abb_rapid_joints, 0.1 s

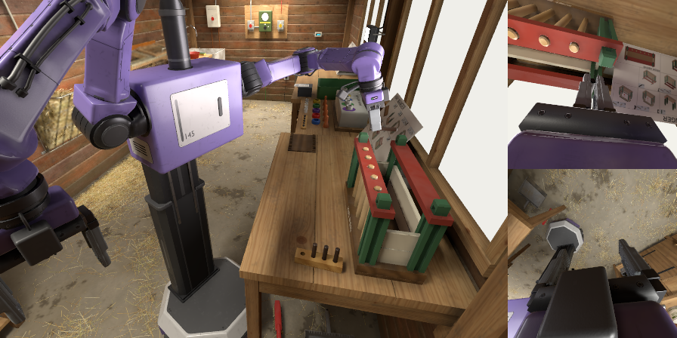R joints 158 -13 -48 115 48 -73 -38, 366 -459 328, 0 0 -100, 0 -100 0, 94. L joints 123 81 69 114 49 109 -154, 486 404 295, 27 14 -95, -49 87 -1, 11. Torso joints 835. Base. Camera 710 -461 638, -55 64 -53, 76 65 -2
T_ROB_R: MoveAbsJ [158.4,-12.8,-48.5,115.3,48.2,-73.0,-38.5], vmax, fine, tool0;
T_ROB_R: g_MoveTo 94.0;
T_ROB_L: MoveAbsJ [122.8,81.2,68.8,114.0,49.1,108.5,-153.7], vmax, fine, tool0;
T_ROB_L: g_MoveTo 10.6;
Set_torso [835.1];
Set_base [0.0,0.0,0.0];

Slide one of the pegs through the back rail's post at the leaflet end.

T_ROB_R: MoveAbsJ [158.3,-12.7,-48.5,115.3,48.2,-72.9,-38.5], vmax, fine, tool0;
T_ROB_L: MoveAbsJ [119.3,83.9,65.8,113.6,48.1,101.0,-153.1], vmax, fine, tool0;
T_ROB_L: g_MoveTo 0.0;
